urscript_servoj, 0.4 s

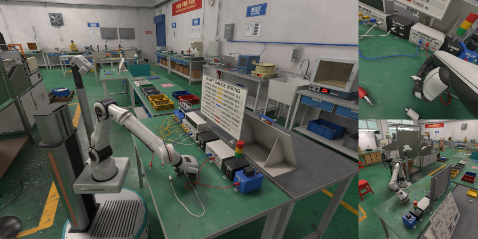R joints 31 17 100 27 70 -89, 599 -137 817, -10 27 -96, 93 36 0, 0, tips 25 50 154, 26 81 157, 8 61 105, -14 57 94, -30 55 84. Torso joints 295. Base. Camera 557 -963 1554, 1 91 -42, 100 -1 0
servoj([0.5486, 0.2992, 1.7401, 0.4648, 1.2219, -1.5596])
rq_move(255)
set_thumb([0.025, 0.050, 0.154])
set_index([0.026, 0.081, 0.157])
set_middle([0.008, 0.061, 0.105])
set_ring([-0.014, 0.057, 0.094])
set_little([-0.030, 0.055, 0.084])
set_torso([0.295])
set_base([0.000, 0.000, 0.0000])

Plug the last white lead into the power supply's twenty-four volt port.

servoj([0.5487, 0.3017, 1.7425, 0.4657, 1.2203, -1.5616])
set_thumb([0.026, 0.062, 0.149])
set_index([0.028, 0.069, 0.150])
set_middle([0.009, 0.061, 0.098])
set_ring([-0.014, 0.057, 0.089])
set_little([-0.029, 0.057, 0.079])
